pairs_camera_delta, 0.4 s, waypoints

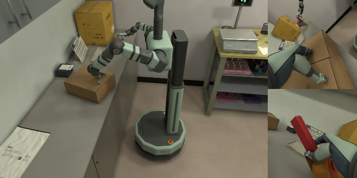R -158 -482 2067, -42 90 14, -89 -38 -26, 15, tips 15 25 104, 18 54 105, 8 52 106, -10 49 102. L -265 -76 1601, 5 74 67, -3 67 -74, 81, tips 13 11 102, 18 -89 104, 3 -90 105, -11 -90 102. Base. Camera 1895, -4 -76 -64

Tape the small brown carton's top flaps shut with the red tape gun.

R: position x=+16 y=-41 z=-5 rotation rx=-13.4 ry=-3.5 rz=+11.4 grip=-15 thumb thumb_x=+3 thumb_y=+45 thumb_z=-30 index index_x=-2 index_y=-27 index_z=-13 middle middle_x=-4 middle_y=-18 middle_z=-10 ring ring_x=+0 ring_y=-7 ring_z=-3 | L: position x=+1 y=+4 z=+5 rotation rx=+0.8 ry=+0.1 rz=-0.5 grip=-8 thumb thumb_x=+1 thumb_y=-5 thumb_z=+1 index index_x=+0 index_y=-1 index_z=-1 middle middle_x=+0 middle_y=-1 middle_z=+0 ring ring_x=+0 ring_y=+0 ring_z=+0 | base forward=+0 left=+0 turn_left=+0.0
